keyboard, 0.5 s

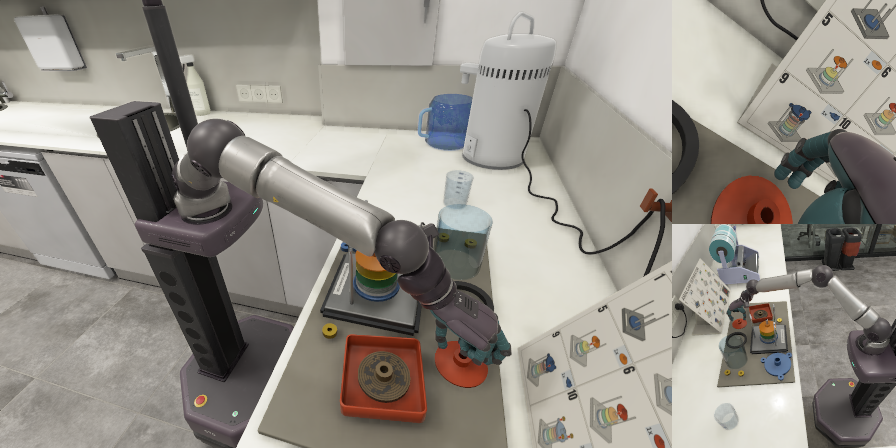R 196 509 346, 3 100 -1, 93 -3 -36, 56, tips 15 11 125, 24 82 126, 7 83 125, -10 40 66, -21 39 60. Base. Camera 567, -3 57 82, 100 5 0

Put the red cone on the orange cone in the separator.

> f19 q1 x17 thumb 0 8 0 index 0 -10 0 middle 0 -10 0
